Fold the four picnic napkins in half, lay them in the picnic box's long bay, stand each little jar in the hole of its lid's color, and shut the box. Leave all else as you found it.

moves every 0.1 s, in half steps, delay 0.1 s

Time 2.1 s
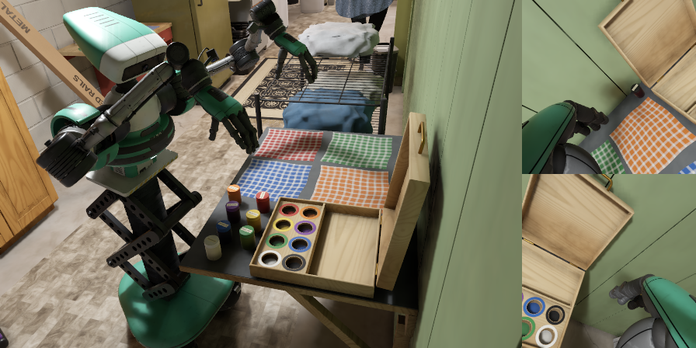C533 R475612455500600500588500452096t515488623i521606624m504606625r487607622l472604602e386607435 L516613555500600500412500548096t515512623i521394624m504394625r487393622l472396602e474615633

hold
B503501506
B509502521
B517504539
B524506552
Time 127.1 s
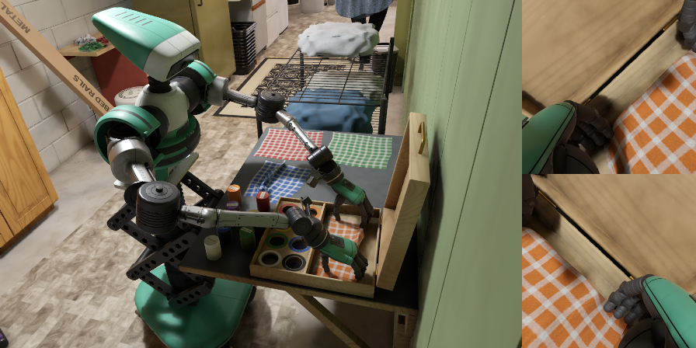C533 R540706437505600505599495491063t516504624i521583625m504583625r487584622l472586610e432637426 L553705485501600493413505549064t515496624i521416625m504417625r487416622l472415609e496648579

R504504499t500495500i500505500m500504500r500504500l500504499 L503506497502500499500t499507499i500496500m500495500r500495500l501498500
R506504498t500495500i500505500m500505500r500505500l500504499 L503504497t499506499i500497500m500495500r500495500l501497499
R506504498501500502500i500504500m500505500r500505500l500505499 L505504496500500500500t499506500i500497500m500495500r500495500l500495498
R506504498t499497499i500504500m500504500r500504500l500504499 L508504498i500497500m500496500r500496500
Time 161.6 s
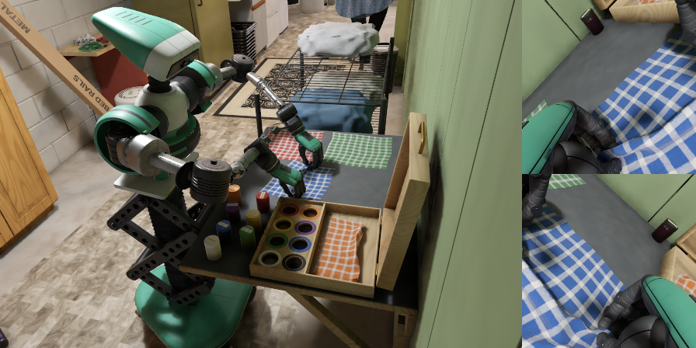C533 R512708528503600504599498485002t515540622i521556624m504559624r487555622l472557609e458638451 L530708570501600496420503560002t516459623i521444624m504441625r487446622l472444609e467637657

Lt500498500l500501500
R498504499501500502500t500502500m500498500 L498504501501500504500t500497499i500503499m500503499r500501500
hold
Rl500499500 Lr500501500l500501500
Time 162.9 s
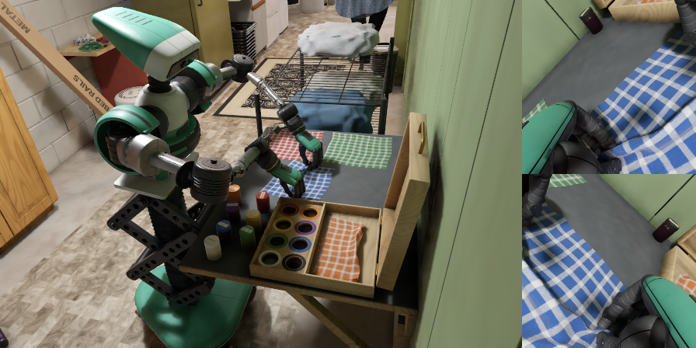C533 R512708528502600503599499485001t516541623i521556625m504558625r487553622l472555609e459637452 L530708570499600496420502560001t516459623i521444625m504443625r487447622l472446609e467637657

R498496501m500497499 L500494500m500503499r500501500
R500494500 L500492500l500501500
R500492500t500505498i500496499m500497499 L500492500t500494498i500505499
R500492500 L499492498r500501500
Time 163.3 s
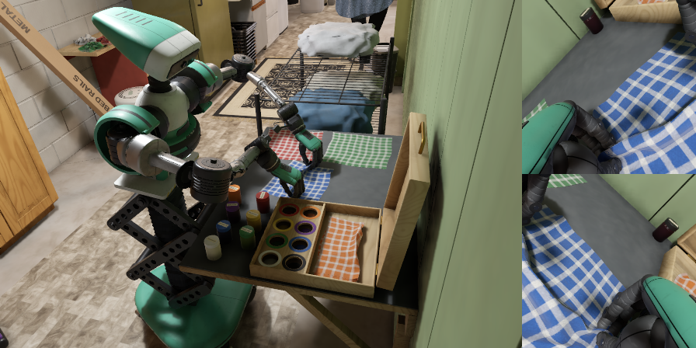C533 R512707528501600503599499485000t516541623i521556625m504557625r487552622l472554609e458637451 L530707571499600496420501560000t516459623i521444625m504444624r487448622l472446609e467637657

R500490500 L500490500i500506498
R500486500r500499500 L500486500m500502500r500501500l500501500
R500482500 L500484500
R500482500 L500482500
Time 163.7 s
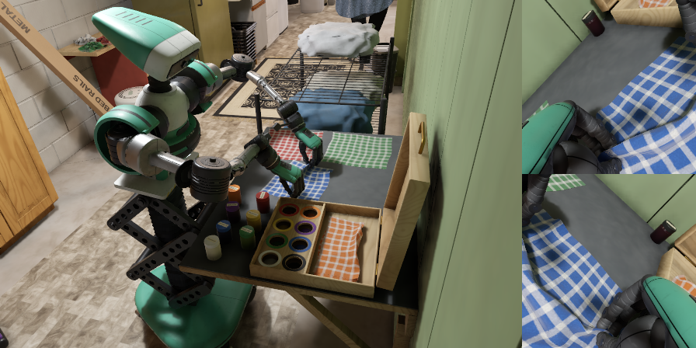C533 R512705528501600503599499485000t516541623i521556625m504556625r487552622l472554609e458636451 L530704570499600496420501560000t516459623i521444625m504444625r487449622l472447609e467636658

R499482498 L500480500m501503499
R499480498 L500480500
R500480500 L500480500
R500480500 L500480500m500502499
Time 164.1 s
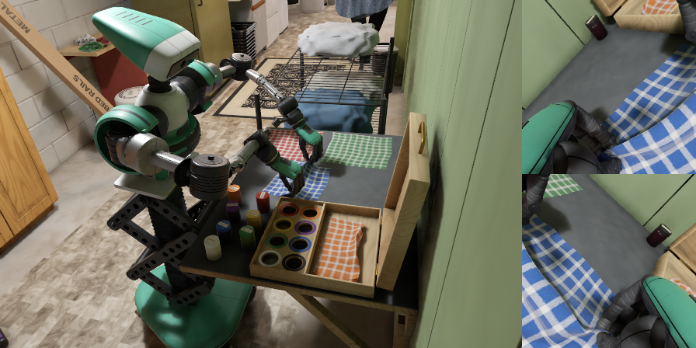C533 R512701528501600503599499485000t516541623i521556625m504556625r487551622l472554609e458634450 L530701571499600496420501560000t516459623i522444625m504445625r487449622l472448609e466635658

R500484500 L500482500
R499486498 L500486500
hold
R500496500
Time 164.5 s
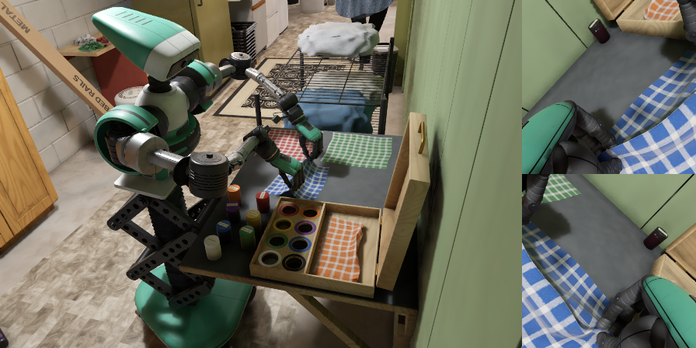C533 R512697528501600503599499485000t516541623i521556625m504556625r487551622l472554609e458632450 L530697571499600496420501560000t516459623i522444625m504445625r487449622l472448609e466634659

hold
hold
hold
L498498501
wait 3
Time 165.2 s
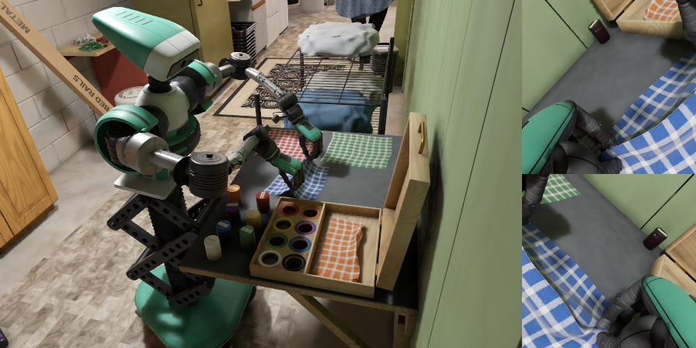C533 R512697528501600503599499485000t516541623i521556625m504556625r487551622l472554609e458632450 L530697571499600496420501560000t516459623i522444625m504445625r487449622l472448609e466634659

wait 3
R500496500 L500496500
R499490498 L500490500499498498500
R501480498499500498500 L502480499
R501472498499500496500 L502472501499498496500
R501464498501500496500 L501464502497498497500
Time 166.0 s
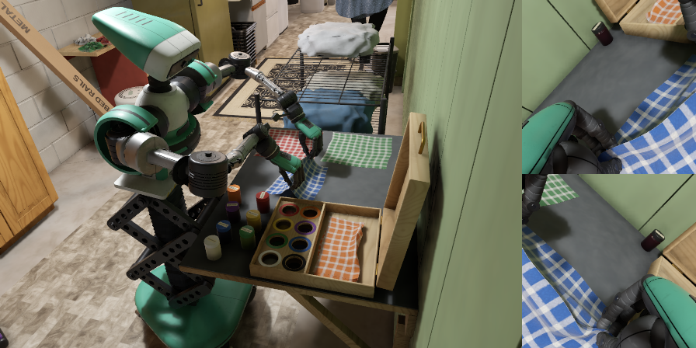C533 R512695527502600503599499485000t516541623i521556625m504556625r487551622l472554609e458631450 L530694571500600496419502559000t516459623i522444625m504445625r487449622l472448609e465634659

R503460497501500496500 L501460502497498497500
R503458497498500494500 L500458500497498497500
R503458495498500494500 L502458499497498497500
R503458495499500496500 L502458499497498497500
